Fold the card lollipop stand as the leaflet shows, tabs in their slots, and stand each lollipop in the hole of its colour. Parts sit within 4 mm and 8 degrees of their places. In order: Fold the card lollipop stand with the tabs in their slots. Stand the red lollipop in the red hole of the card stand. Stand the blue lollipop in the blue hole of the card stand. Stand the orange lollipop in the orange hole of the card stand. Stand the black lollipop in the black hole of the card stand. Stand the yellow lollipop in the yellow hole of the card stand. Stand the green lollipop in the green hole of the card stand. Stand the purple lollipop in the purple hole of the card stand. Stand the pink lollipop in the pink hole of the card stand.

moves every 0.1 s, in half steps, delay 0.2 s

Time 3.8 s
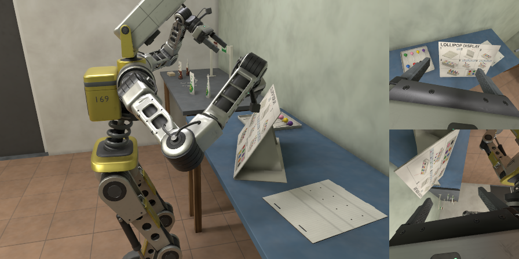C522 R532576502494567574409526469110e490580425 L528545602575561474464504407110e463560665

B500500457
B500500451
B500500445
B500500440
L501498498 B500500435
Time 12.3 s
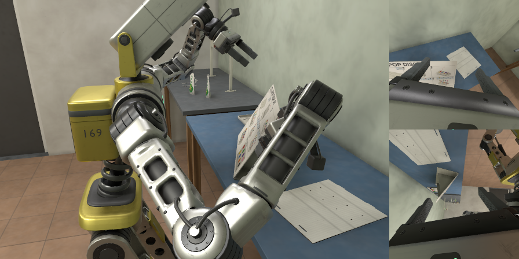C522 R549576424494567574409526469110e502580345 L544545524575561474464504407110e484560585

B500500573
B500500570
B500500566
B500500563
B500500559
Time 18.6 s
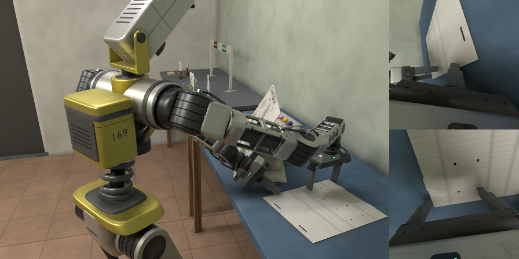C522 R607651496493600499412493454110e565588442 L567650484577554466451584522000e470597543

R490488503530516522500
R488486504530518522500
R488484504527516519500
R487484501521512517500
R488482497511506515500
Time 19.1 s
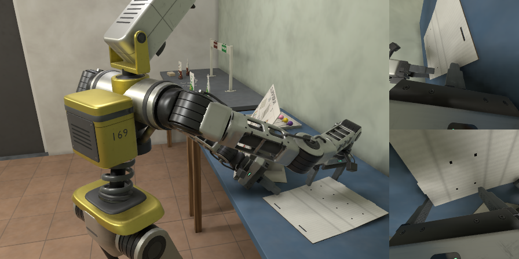C522 R606647497479595525408490462110e565590435 L567650484577554465451584522000e470597543

R488482493502498512500
R484478492497496507500
R481470493
R476466490
R472464489497498507494
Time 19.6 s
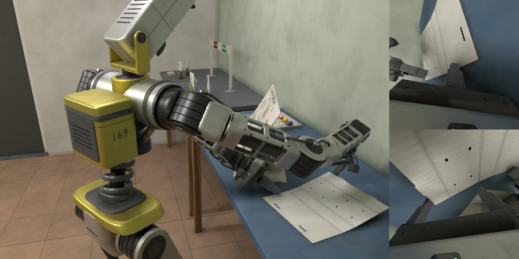C522 R606641497475590536407488465110e565589430 L567650484577554465451584522000e470597543

R468466488
R465468486497498507484
R465472484496496505500
R465478484496494505481
R467474485499494502500
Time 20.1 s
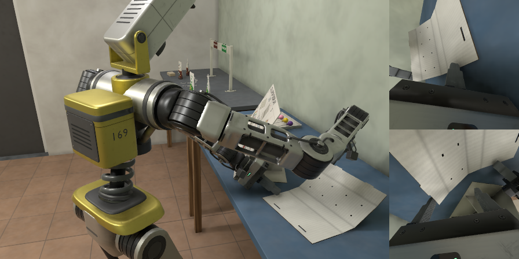C522 R600628495475590536407488465091e566586421 L567650484577554465451584522000e470597543

R465470484501494496480
R460468482503496493500
R456470481506498491479
R454476480506500491500
R456482481504500491500
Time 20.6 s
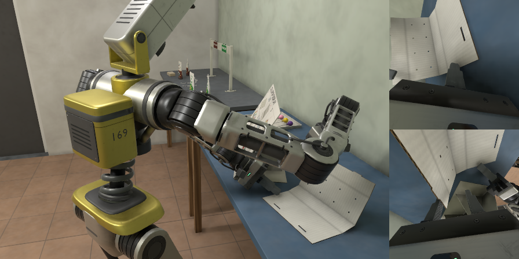C522 R592621491477591536408492461053e565584413 L567650484577554465451584522000e470597543

R471490486502500494500
hold
hold
hold
hold
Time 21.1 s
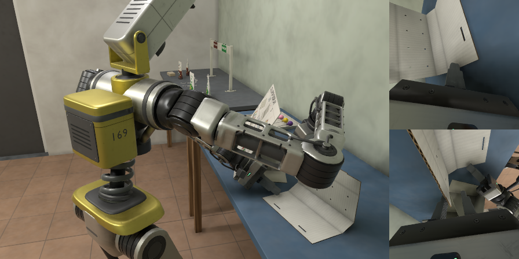C522 R583616487484591539408500461032e562579402 L567650484577554465451584522000e470597543

R514514503517498494482
R524522505533498487468
R518518503531498493500e479494460
R505510498520498499500
R490498492512500496500
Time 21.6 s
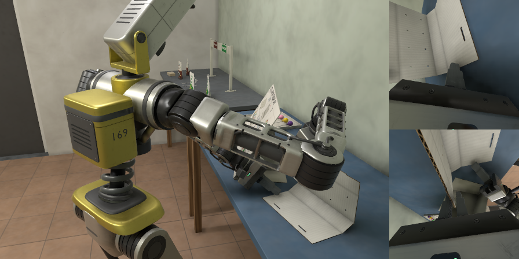C522 R585618488488586550408509461003e560578397 L567650484577554465451584522000e470597543

R472490483509500488500
R456486476511498483500
R444490474511498478500 L500526504504498506500
R438496471511498478500
R436504471508498480500
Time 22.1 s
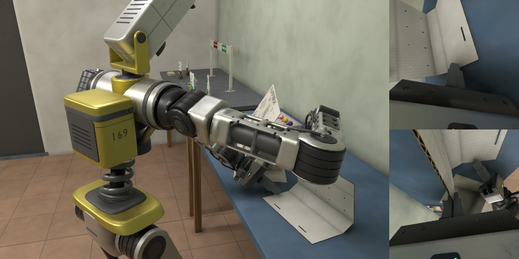C522 R580617486496580559410522463002e556566387 L567650484577553465451585522000e470597543

R446510474507498483500
R461512480505498487500
R490510492505498487500 L500526506
R521510506505498487500
R542518514504498489500
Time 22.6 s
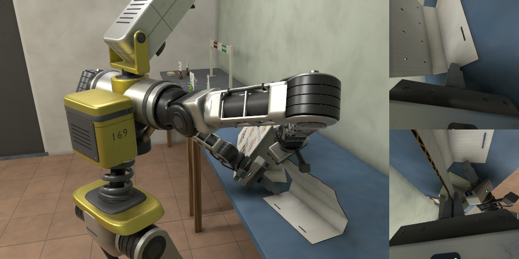C522 R566617480512573567417544466002e549540383 L567650484577553465451585521000e470597543

R551526518504498491500
R545530516
R538530513
R538520513502498494500
R542508514506498485500
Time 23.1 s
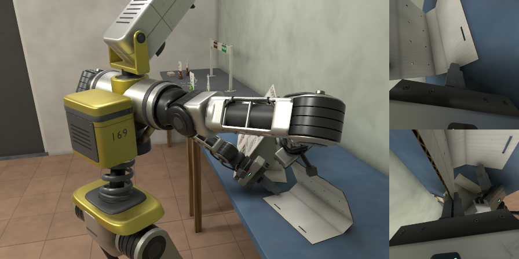C522 R575620484518570569421552468002e552549383 L567650484577553465451585522000e470597543

R553506519510500474500
R560508522512500468500
R560514522513500466500
R551520522513498466500
R539520522511498472500e500562506
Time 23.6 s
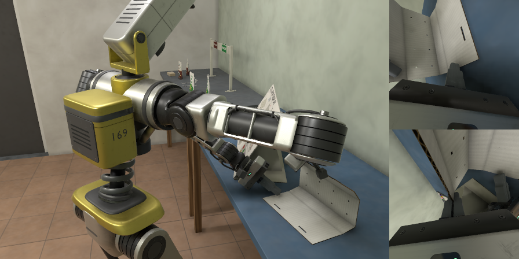C522 R586622488527562573430565471002e554559384 L567650484577553465451585522000e470597543

R528518515509498478500e489570500
R526518510509500482500e479576494
R529522509510500480500e471588497
R534530513512500475500e457614505
R535534514514500471500e448622512
